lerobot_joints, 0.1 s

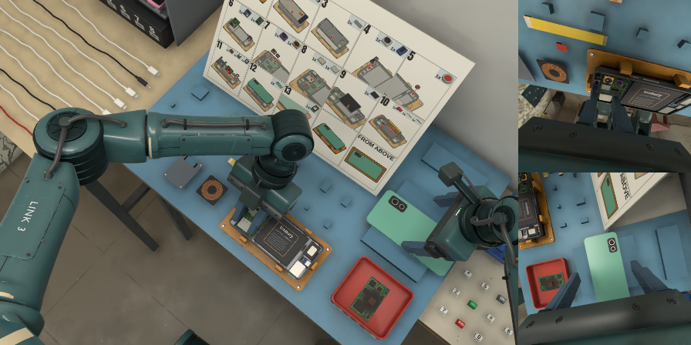R joints 75 17 -75 57 -92 78 -54, 592 -58 75, 1 34 -94, 100 0 1, 90. L joints 71 35 -85 82 97 -103 48, 413 186 39, -50 1 -86, -1 -100 0, 25. Torso joints 376. Base. Camera 260 39 861, 27 21 -94, 63 -78 1
{"right_j1.pos": 74.5, "right_j2.pos": 16.7, "right_j3.pos": -75.1, "right_j4.pos": 56.8, "right_j5.pos": -92.2, "right_j6.pos": 77.9, "right_j7.pos": -53.5, "right_grip.pos": 82, "left_j1.pos": 71.1, "left_j2.pos": 34.7, "left_j3.pos": -85.1, "left_j4.pos": 81.6, "left_j5.pos": 97.4, "left_j6.pos": -102.8, "left_j7.pos": 47.6, "left_grip.pos": 23, "t1.pos": 375.9, "forward.pos": 0.0, "left.pos": 0.0, "turn_left.pos": 0.0}

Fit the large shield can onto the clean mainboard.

{"right_j1.pos": 74.5, "right_j2.pos": 16.7, "right_j3.pos": -75.1, "right_j4.pos": 56.8, "right_j5.pos": -92.2, "right_j6.pos": 77.9, "right_j7.pos": -53.5, "right_grip.pos": 82, "left_j1.pos": 71.6, "left_j2.pos": 35.0, "left_j3.pos": -84.6, "left_j4.pos": 82.5, "left_j5.pos": 98.0, "left_j6.pos": -103.4, "left_j7.pos": 48.2, "left_grip.pos": 23, "t1.pos": 375.8, "forward.pos": 0.0, "left.pos": -0.1, "turn_left.pos": 0.0}
